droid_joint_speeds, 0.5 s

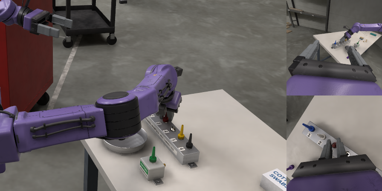R joints 101 19 72 73 85 55 -6, 661 -2 61, 38 37 -85, 70 -72 0, 19. L joints 113 124 78 129 -19 -47 131, 428 358 241, 74 -67 -11, -67 -74 0, 94. Torso joints 652. Camera -23 -1131 819, 41 78 -47, 90 -43 8

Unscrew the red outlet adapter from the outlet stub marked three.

[-0.22, -0.28, 0.23, -0.83, 0.49, 0.76, -2.18, 1.00, 0.00, 0.00, 0.00, 0.00, 0.00, 0.01, 0.00, 0.00, 0.000]
